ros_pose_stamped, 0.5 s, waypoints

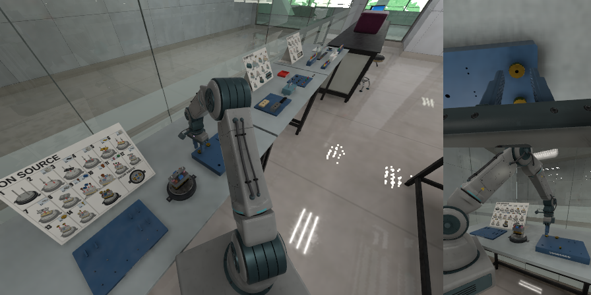R 618 5 71, 1 0 -100, 87 50 0, 38. Base. Camera -1 120 698, 65 -26 -71, -37 -93 0
pose: {position: {x: 0.6183, y: 0.0045, z: 0.0706}, orientation: {x: 0.502, y: 0.865, z: 0.000, w: 0.003}}
gripper: {position: 0.0376}
base: {forward: 0.0000, left: 0.0000, turn_left: 0.000}

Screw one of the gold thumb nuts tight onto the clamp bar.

pose: {position: {x: 0.6177, y: 0.0047, z: 0.0503}, orientation: {x: 0.502, y: 0.865, z: 0.000, w: 0.004}}
base: {forward: 0.0001, left: 0.0000, turn_left: 0.000}
